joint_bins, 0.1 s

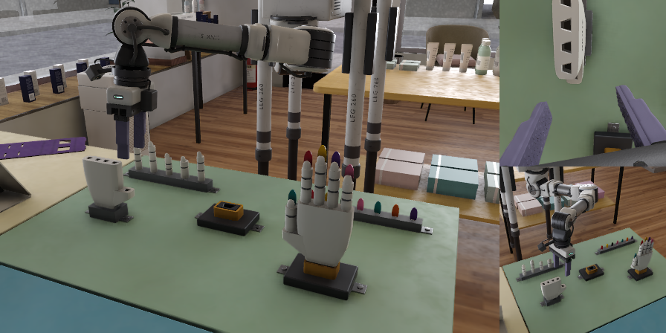R joints -34 100 83 81 83 93 25, 837 -78 152, 9 -5 -99, -95 -31 -7, 64. Torso joints 567. Base. Camera 1477 521 459, -82 -44 -38, -47 88 -1

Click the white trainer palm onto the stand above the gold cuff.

138 130 129 116 127 133 143 149 128 128 128 128
